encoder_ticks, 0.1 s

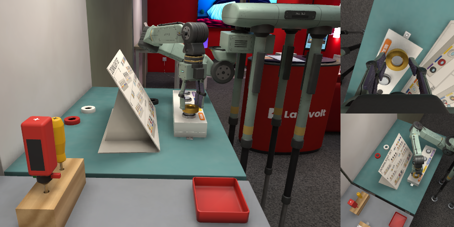R joints -1 111 -72 116 116 -96 4, 393 359 108, 0 0 -100, 88 48 0, 58. Torso joints 605. Base. Camera 479 1314 413, -1 -94 -34, -100 0 3
2031,3305,1232,3373,3372,954,2093,58,605,0,0,2048

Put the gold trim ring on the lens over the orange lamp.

2049,3294,1226,3391,3364,960,2089,51,605,0,0,2048
